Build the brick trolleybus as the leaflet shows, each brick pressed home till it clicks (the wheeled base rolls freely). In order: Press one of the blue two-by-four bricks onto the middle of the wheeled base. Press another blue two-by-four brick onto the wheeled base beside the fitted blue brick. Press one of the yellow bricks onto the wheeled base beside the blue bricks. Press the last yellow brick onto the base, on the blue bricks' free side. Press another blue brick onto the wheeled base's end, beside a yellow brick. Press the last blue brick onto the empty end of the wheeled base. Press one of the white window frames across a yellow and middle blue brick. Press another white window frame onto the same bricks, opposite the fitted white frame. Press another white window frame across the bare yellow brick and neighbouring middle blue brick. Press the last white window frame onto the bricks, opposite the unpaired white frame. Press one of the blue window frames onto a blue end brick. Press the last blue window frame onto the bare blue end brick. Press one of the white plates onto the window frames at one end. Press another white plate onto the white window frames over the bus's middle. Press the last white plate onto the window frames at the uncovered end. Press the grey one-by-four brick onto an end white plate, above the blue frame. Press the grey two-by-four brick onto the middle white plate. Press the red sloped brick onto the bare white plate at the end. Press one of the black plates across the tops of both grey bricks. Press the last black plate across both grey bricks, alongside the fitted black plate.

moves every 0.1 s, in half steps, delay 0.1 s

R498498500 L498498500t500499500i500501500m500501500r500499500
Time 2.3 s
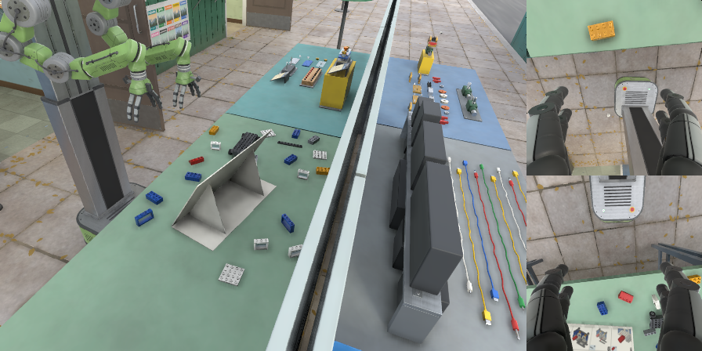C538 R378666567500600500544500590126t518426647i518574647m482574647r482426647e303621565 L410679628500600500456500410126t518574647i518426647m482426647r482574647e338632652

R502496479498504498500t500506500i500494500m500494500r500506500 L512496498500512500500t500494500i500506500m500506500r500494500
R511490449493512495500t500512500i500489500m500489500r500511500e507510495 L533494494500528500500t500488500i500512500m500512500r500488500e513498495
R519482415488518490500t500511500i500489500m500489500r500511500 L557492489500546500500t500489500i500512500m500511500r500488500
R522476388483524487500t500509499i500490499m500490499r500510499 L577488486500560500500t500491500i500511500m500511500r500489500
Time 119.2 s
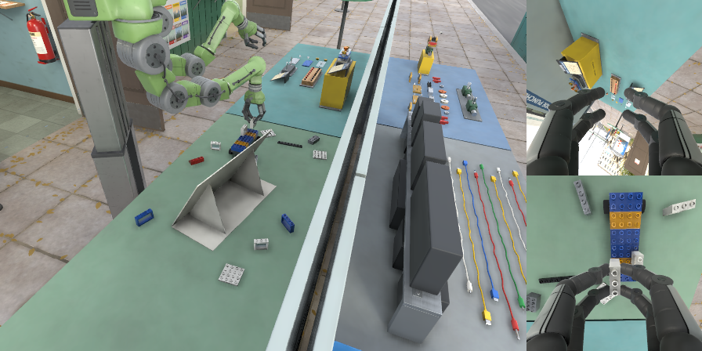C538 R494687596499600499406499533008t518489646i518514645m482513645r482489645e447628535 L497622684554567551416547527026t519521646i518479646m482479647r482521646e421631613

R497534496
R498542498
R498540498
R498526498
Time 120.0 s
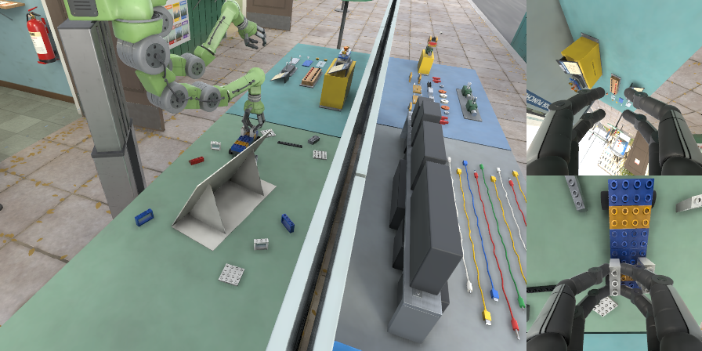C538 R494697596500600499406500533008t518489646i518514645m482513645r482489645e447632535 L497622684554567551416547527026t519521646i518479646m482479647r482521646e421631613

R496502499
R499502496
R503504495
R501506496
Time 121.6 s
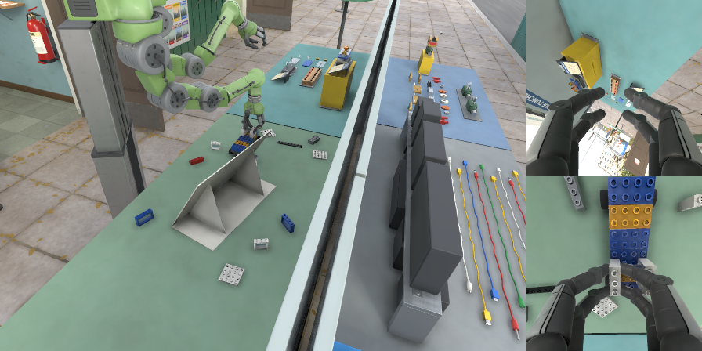C538 R494699596500600499406500533008t518489646i518513645m482513645r482488645e447632535 L498622684554567550416547527026t519521646i518479646m482479647r482521646e421631613

Rt500524487i500466479m500466480r500533479
Rt500508496i500487495m500487495r500513495
Rt500499500i500500501m500500501r500500501
Rt500499500i500501500m500501500r500499500
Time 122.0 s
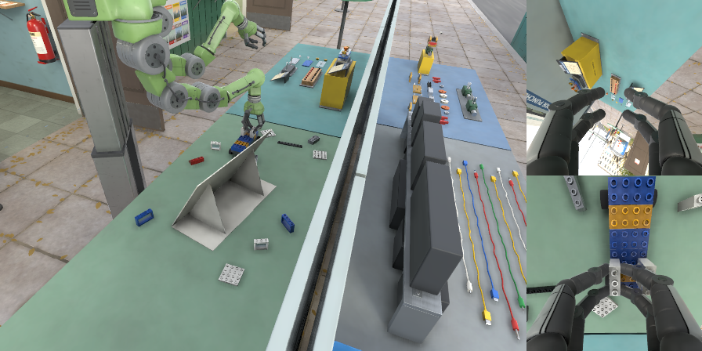C538 R494699596500600499406500533009t518488646i518514645m482513645r482488646e447632535 L497622684554567551416547527026t519521646i518479646m482479647r482521646e421631613

Rt500499500i500501500m500501500r500499500
R499502496t500499499i500502499m500502499r500499499
Rt500497499i500503499m500503499r500498499
Rr500498499
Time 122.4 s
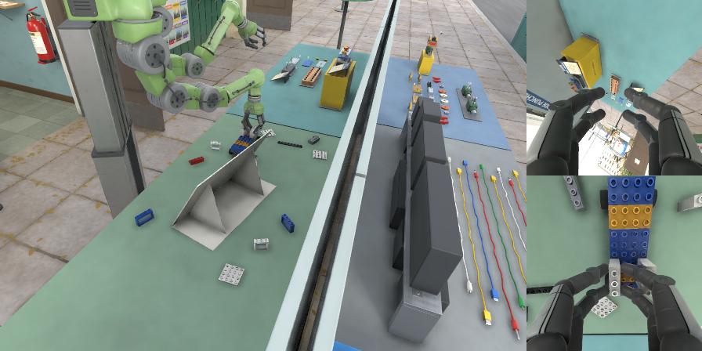C538 R494699596500600499406500533015t518486646i518517646m482516646r482485646e447632535 L497622684554567550416547527026t519521646i518479646m482479647r482521646e421631613

Rt500498500r500498500
Rt500498501i500500501m500501501r500497501
R498492498t500498501i500500501
R498470498t500498501i500501501m500501501r500498501
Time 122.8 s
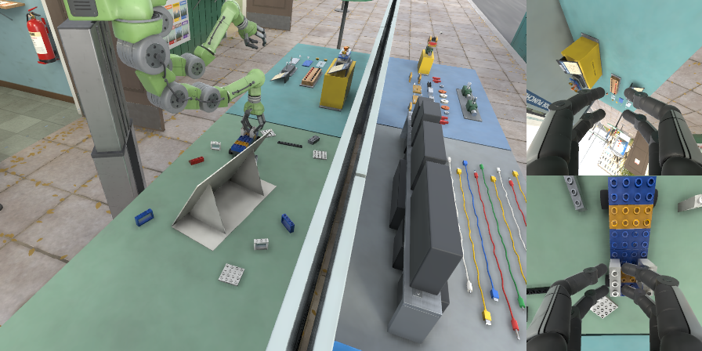C538 R494699596500600499406500533019t518483645i518518645m482518645r482483646e447632535 L497622684554567551416547527026t519521646i518479646m482479647r482521646e421631613

R498442498502502500500t500496501i500504501m500504501r500495501
R500414498506510497500t500492500i500507500m500507500r500492500
R500400500509518494500
R502398502515526491500t500496500i500504500m500504500
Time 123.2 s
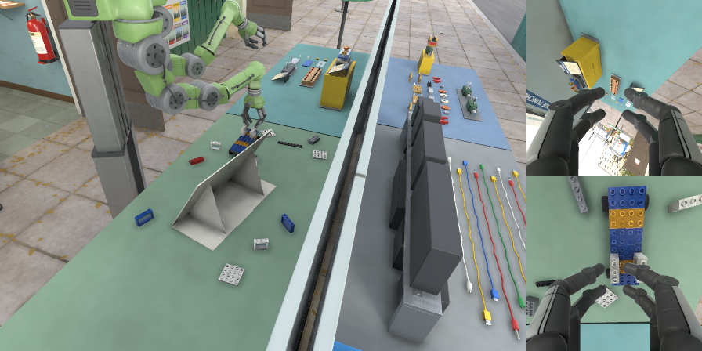C538 R494685596502600502407501537031t518476646i518523646m482523646r482477647e446629533 L497622685554567550416547527026t519521646i518479646m482479647r482521646e421631613

R503402504519532490500
R503404504521536490500
R505402503521538492500
R503400504523538494500
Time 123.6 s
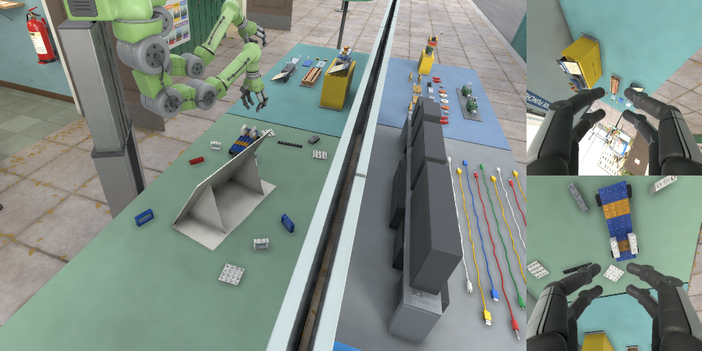C538 R495666597510599513417501556035t518474647i518525646m482525646r482474646e444628531 L497622684554567550416547527026t519521646i518479646m482479647r482521646e421631613

R503400504523536494500
R502406502523534494500
R500414502522530496500
R500432500518522499500
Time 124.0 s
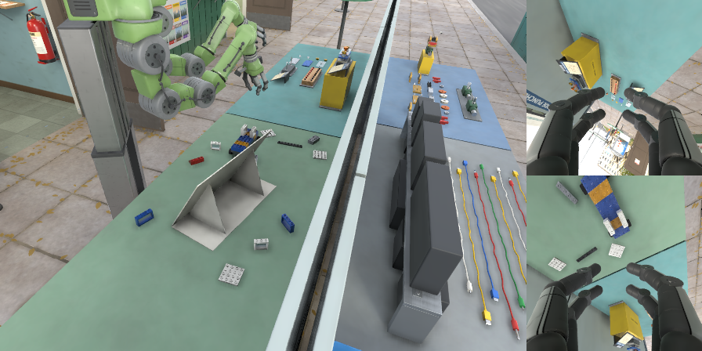C538 R497645599520594526435493576035t518474647i518525646m482525646r482474646e443625530 L497622684554567550416547527026t519521646i518479646m482479647r482521646e421631613

R500450500512514500500e500482500 Le502502502
R500474498506508499500
hold
hold
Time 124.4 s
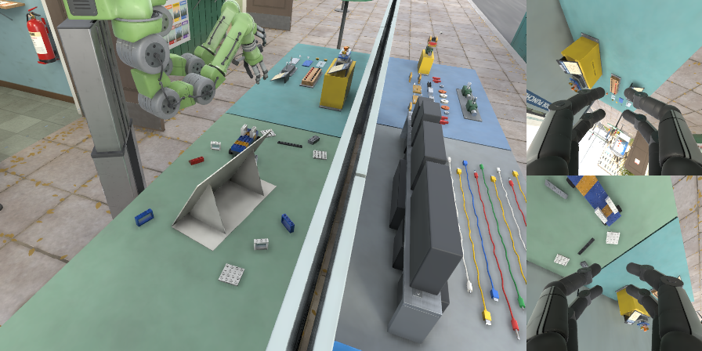C538 R497634599525591532445486582035t518474647i518525646m482525646r482474646e443622530 L497622684554567551416547527026t519521646i518479646m482479647r482521646e421631613

hold
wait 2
R499498494
hold
hold
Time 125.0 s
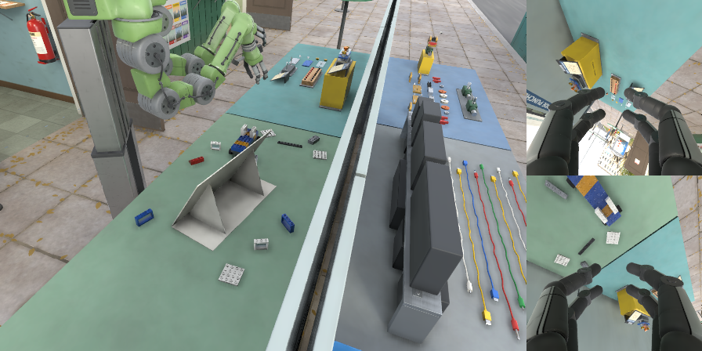C538 R497634599525591532445486582035t518474647i518525646m482525646r482474646e443622530 L497622684554567551416547527026t519521646i518479646m482479647r482521646e421631613

R497500496
hold
hold
B498497497
B492488489
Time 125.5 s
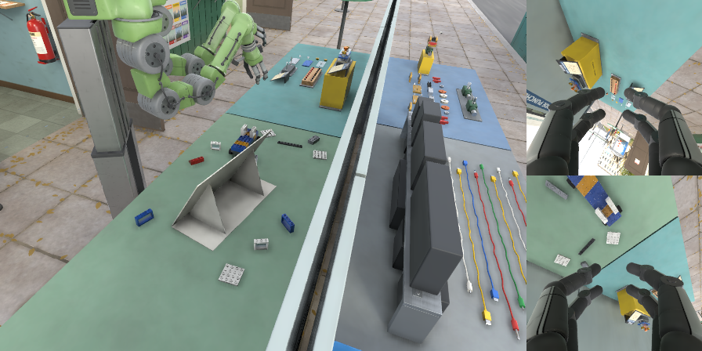C538 R497634599525591532445486582035t518474647i518525646m482525646r482474646e443622530 L497622684554567551416547527026t519521646i518479646m482479647r482521646e421631613

B484476477
R495494485 B477466466
B471458457
B467452453
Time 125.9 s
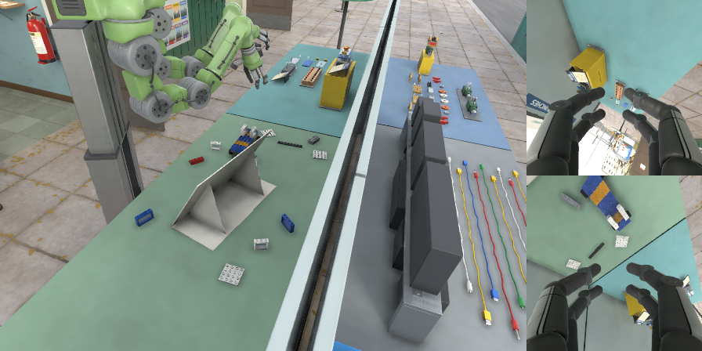C538 R497635584527592530450486586035t518474647i518525646m482525646r482474646e438623515 L503623669557568547418547532026t519521646i518479646m482479647r482521646e422631601

B466451452
B468454454
B472461460
B479470469
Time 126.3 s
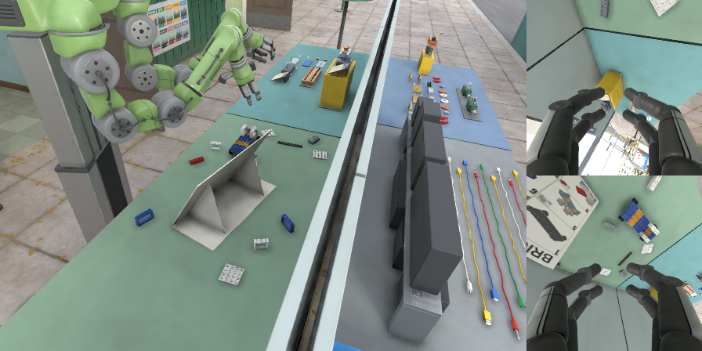C538 R491634541531591527463485592035t518474647i518525646m482525646r482474646e424622486 L509621624563567539424547544026t519521646i518479646m482479647r482521646e420631572

B487481481
B496492492
B503492493
B509482485
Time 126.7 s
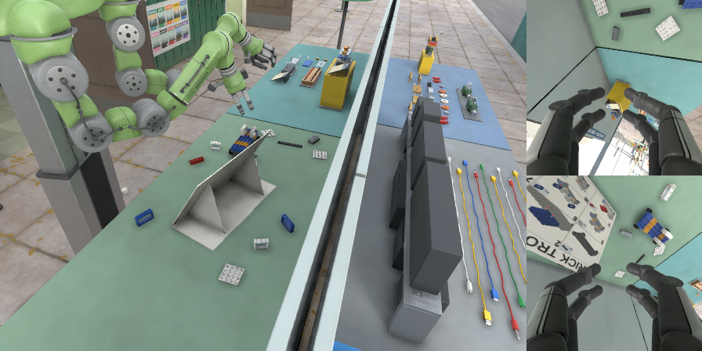C538 R486633524533591525469486594035t518474647i518525646m482525646r482474646e417622473 L509621606566567535426547549026t519521646i518479646m482479647r482521646e418631560

B514467475
B518456466
B520448460
B521443456
